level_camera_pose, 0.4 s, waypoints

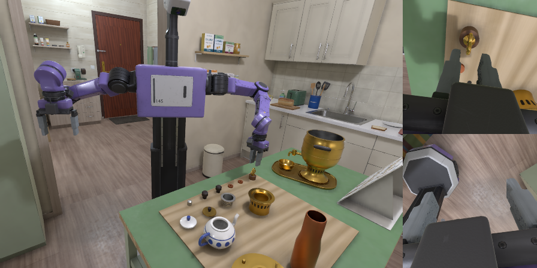R -517 293 756, 0 100 0, -98 0 -19, 94. L 300 473 952, 0 100 -1, 61 -1 -79, 26. Base. Camera 578, 2 34 94, 100 -6 0
R371573439500600500402500481094 L575618488500600499561499421026 B500500500

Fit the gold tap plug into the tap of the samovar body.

L575625488500600500562500422026
